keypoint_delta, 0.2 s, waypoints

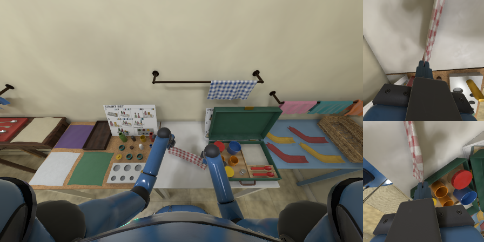R 167 793 299, 7 98 17, 37 -19 91, 2. L -78 793 405, 8 98 18, -39 20 -90, 2. Base. Head 0 50. Camera 961, 0 78 62, 100 0 0

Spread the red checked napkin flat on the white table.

R498498498502501501509498507 L507500520507498505507499496 B500500500 E499500
